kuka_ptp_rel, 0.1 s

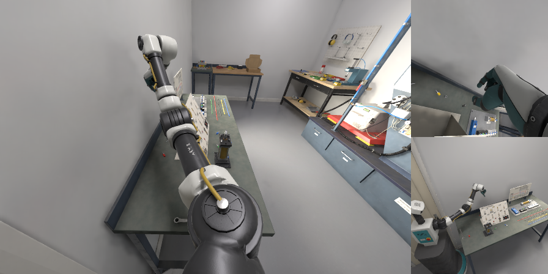R joints 83 53 55 24 -99 -47, 452 -712 1227, -1 -37 -93, 100 4 -2, 13, tips 15 27 124, 15 66 126, 6 43 74, -10 40 66, -21 39 59. Torso joints 336. Base. Head -74 35. Camera 37 -92 1453, 19 -79 -58, -96 -27 4

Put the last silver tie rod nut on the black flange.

PTP_REL {A1 0.10, A2 0.28, A3 0.36, A4 0.38, A5 -0.24, A6 0.09}
GRIP(13.3)
SET_torso({t1 -9.6})
